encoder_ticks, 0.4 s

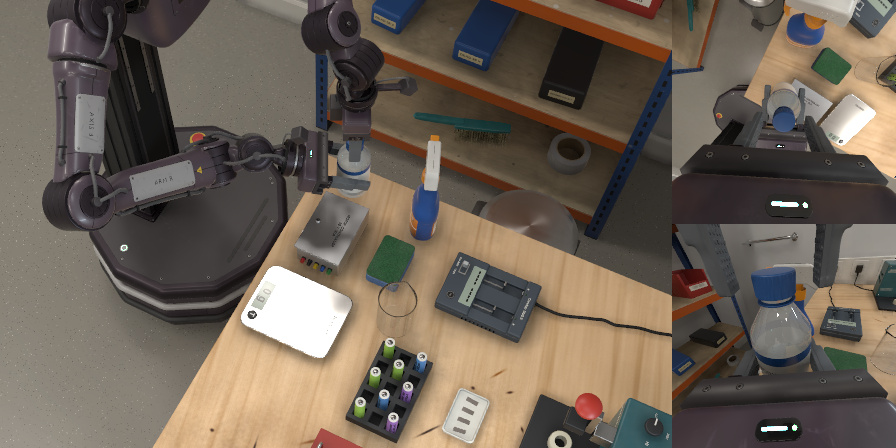R joints 36 57 -89 116 35 -24 -131, 517 -93 143, 87 43 -26, 44 -90 0, 59. L joints 123 -15 -129 73 -50 44 -150, 500 -101 239, 0 0 -100, 45 -89 0, 59. Torso joints 714. Camera 894 -1031 1643, -21 46 -86, 90 44 1
2458,2694,1040,3363,2448,1779,556,59,3451,1873,578,2879,1476,2547,336,59,714

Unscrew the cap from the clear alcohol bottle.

2458,2694,1040,3364,2448,1779,556,54,3451,1877,581,2884,1478,2541,338,10,714
